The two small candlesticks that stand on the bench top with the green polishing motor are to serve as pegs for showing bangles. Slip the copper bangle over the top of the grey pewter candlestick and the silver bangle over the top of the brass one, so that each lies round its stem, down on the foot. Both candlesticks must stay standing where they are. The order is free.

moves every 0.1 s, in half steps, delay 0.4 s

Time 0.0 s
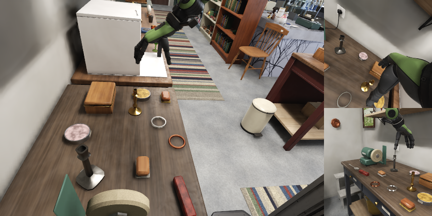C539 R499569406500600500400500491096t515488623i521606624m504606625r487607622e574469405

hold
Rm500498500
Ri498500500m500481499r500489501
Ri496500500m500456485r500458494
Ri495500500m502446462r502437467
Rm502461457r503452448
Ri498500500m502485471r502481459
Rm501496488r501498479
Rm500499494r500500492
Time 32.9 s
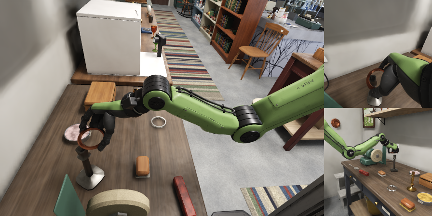C539 R458594331461580455422498563043t515508624i515586625m506545563r490543556e566579342

R501500502
Rt502510500
hold
R500500500496502502500
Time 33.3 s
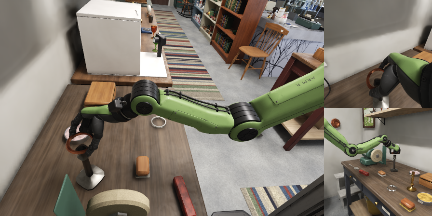C539 R454596329460578452423500564043t515508624i515586625m506545563r490543556e565578341

R500500500494504506500
R499500498491506509500
R499500498489506508500
R500500500492506506500
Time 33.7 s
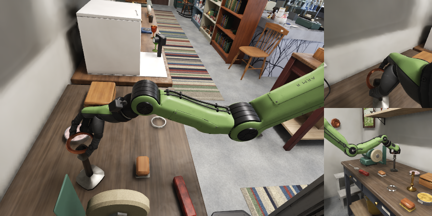C539 R454596329459578452423499564043t516508624i515586625m506545563r490543556e565578341

R500500500
hold
R499500498498500501500
hold
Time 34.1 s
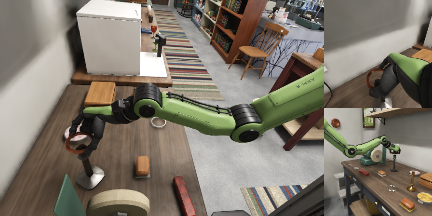C539 R454596329453572449426500568043t516508624i515586625m506545563r490543556e567580342

R502500499500500500500t499510499
R502502499
R500510500e500512500
R500524500e498524501
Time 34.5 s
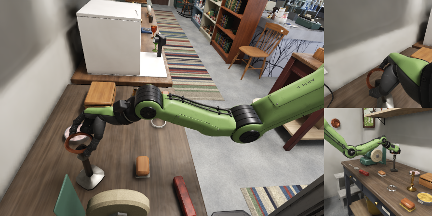C539 R453596329452571449427500568043t516508624i515586625m506545563r490543556e567581342

R500536500t501509500e500536500
R500546500e500540500
R500552500e503544501
R500546500e500542500
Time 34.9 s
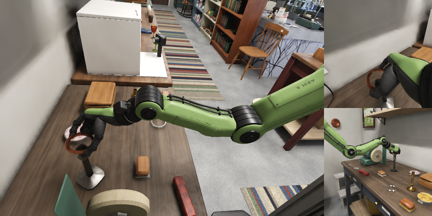C539 R454598329452571449427500568043t514508624i515586625m506545563r490543556e567583342

R500542500e500542500
R500540500e500542500
R500540500e500542500
R500542500e500542500
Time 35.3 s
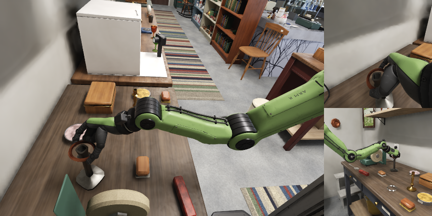C539 R454608329452571449427500568043t515508624i515586625m506545563r490543556e567592342

R500542500e500542500
R500540500e500542500
R500542500e500542500
R500540500e500542500
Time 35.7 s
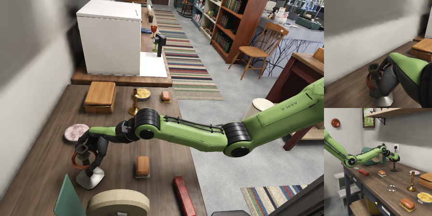C539 R454616329452571449427500568043t515508624i515586625m506545563r490543556e567599342

R500540500e500542500
R500542500t502510500e500542500
R502540499e500542500
R502532499e498540501
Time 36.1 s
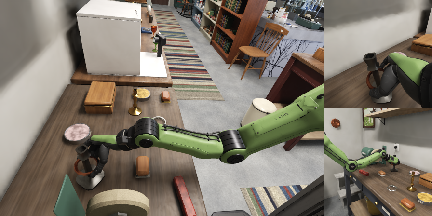C539 R454626329452571449427500568043t515508624i515586625m506545563r490543556e567610342

R500520500e497532499
hold
hold
hold
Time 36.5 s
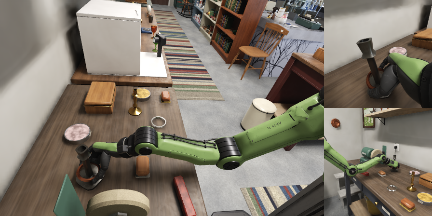C539 R454634329452571449427500568043t516508624i515586625m506545563r490543556e567617342

hold
hold
Rt500508500i500493500
Rt500502501i500500501m500500502r500500501
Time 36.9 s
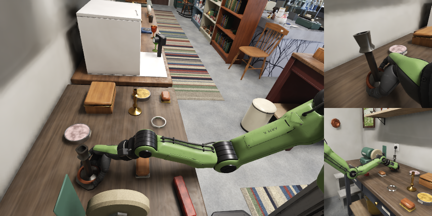C539 R454636329452571449427500568043t516508624i515586625m506545563r490543556e567621342

Rt500492501i500509501m500499505r500499503
Rt500486500i500517499m500499509r500499505
Rt499483498i500513498m500499509r500499505
Ri500508498m500500506r500499506
Rt500494499r500499505
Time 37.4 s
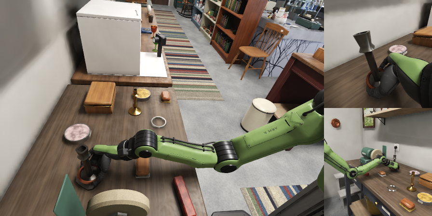C539 R454636329452571449427500568045t516507625i515588626m506545564r490543556e567621342

hold
hold
hold
R500498500
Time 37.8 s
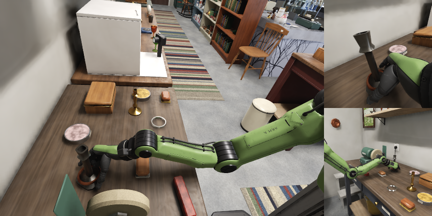C539 R454636329452571449427500568069t515489623i515603625m506544574r490541564e567621342

R500488500e500488500
R500474500e500472500
R500460500e500460500
R502454499e500456500
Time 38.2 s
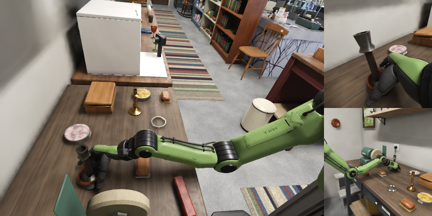C539 R454636329452571449427500568071t515488623i515605624m506544574r490541566e567621342

R502444499e497454499
R500450500e497456499
R500456500e498458501
R500462500e500458500
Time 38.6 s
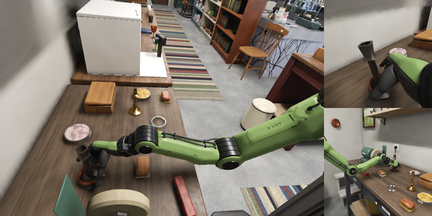C539 R454628329452571449427500568071t515488623i515605624m506544574r490541566e567614342

R500458500e500456500
R500458500e500456500
R500456500e500456500
R500458500e500456500
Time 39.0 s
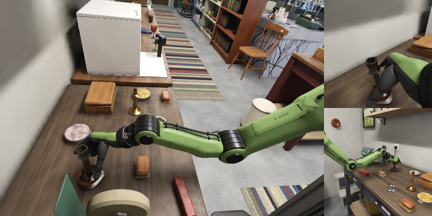C539 R454618329452571449427500568071t515488623i515605624m506544574r490541566e567604342

R500458500e500458500
R500458500e500460500
R500460500e500460500
R500458500e500458500
